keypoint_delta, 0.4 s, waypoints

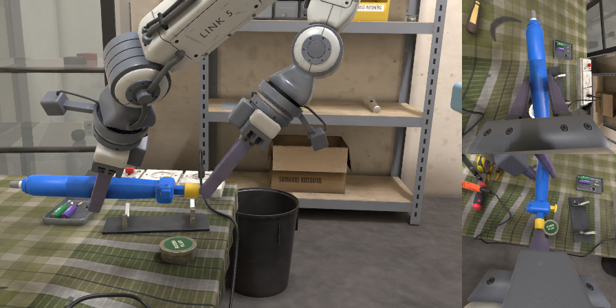R -30 229 656, -60 80 1, 0 0 100, 0. L -191 241 662, -36 78 51, 0 -55 84, 31. Camera 780, 0 26 97, 100 -1 0

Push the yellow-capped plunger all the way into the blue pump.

R508502499491493498491493507 L509504502507508494507498510
